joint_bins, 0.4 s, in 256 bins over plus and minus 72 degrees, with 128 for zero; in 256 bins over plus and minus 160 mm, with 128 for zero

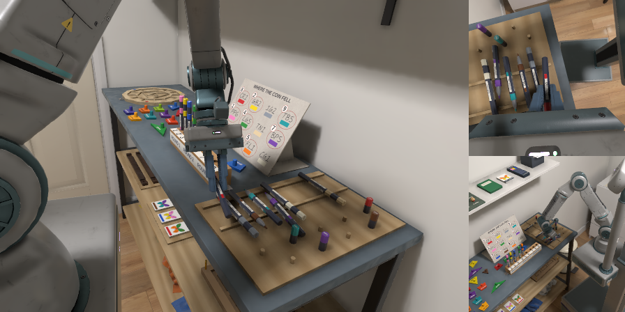R joints -26 32 24 120 -35 55 -16, 364 217 73, 1 -40 -91, -100 -3 0, 12. Torso joints 518. Base. Camera 202 -280 391, 33 84 -43, 94 -33 7

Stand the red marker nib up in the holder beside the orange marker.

139 120 136 132 144 108 124 0 128 128 128 128
